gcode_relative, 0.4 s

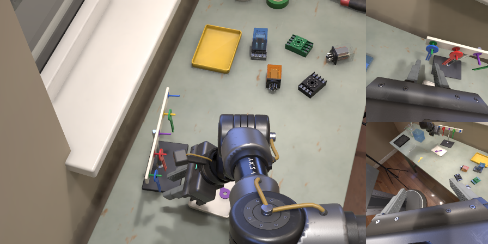R 463 0 376, -12 72 -68, 99 16 -1, 110. L 519 634 112, 40 55 -73, 81 -59 0, 32. Camera -34 809 1191, 52 -20 -83, -43 -90 -6

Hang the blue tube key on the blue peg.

T2 G91 G1 X6.6 Y9.9 Z-0.3
